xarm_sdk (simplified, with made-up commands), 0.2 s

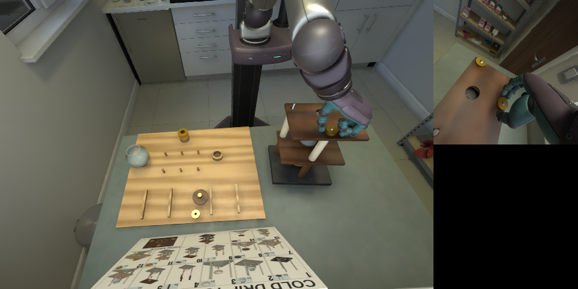R 662 89 280, 0 -1 -100, 21 98 -1, 32, tips 15 23 124, 24 70 125, 6 70 125, -10 40 66, -22 39 60. Base. Camera 957 -191 662, -58 -2 -82, 5 100 -5
arm.set_servo_cartesian([662.1, 89.4, 280.0, -179.7, 0.2, 168.0])
arm.set_gripper_position(283)
arm.move_thumb(14.7, 23.2, 124.0)
arm.move_index(23.9, 70.4, 125.3)
arm.move_middle(6.1, 70.0, 124.9)
arm.move_ring(-9.9, 40.2, 65.8)
arm.move_little(-21.7, 39.4, 59.6)
base.move(0.0, 0.0, 0.0)

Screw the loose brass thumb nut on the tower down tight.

arm.set_servo_cartesian([661.2, 88.3, 277.4, -179.9, -0.2, 177.7])
arm.set_gripper_position(282)
arm.move_thumb(14.3, 22.5, 124.0)
arm.move_index(23.9, 70.5, 125.3)
arm.move_middle(6.1, 69.9, 125.0)
arm.move_little(-21.5, 39.5, 59.6)
base.move(0.1, -0.3, 0.0)
